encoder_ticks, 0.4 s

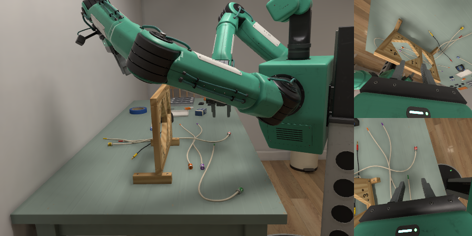R joints 134 -8 -105 115 -56 85 -5, 329 47 951, 18 -44 -88, -93 -37 0, 46. L joints 129 54 -102 82 131 -113 -91, 536 359 1155, -22 -27 -94, 77 -63 0, 44. Torso joints 499. Base. Camera -125 1126 1243, 51 -82 -25, -86 -51 -5
3575,1953,850,3355,1411,3014,1989,46,3510,2662,882,2984,3544,758,1009,44,499,0,0,2048

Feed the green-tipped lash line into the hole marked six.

3576,1954,851,3357,1411,3014,1991,46,3512,2663,882,2987,3544,758,1011,44,499,22,21,2029
